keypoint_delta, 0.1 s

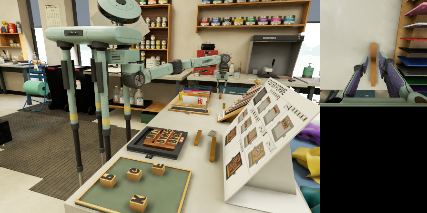R 467 319 1468, 0 100 0, -95 0 31, 29. Base. Camera 365, 0 29 96, 100 -2 0

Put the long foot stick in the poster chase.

R501514499499500500499500501 B500500500
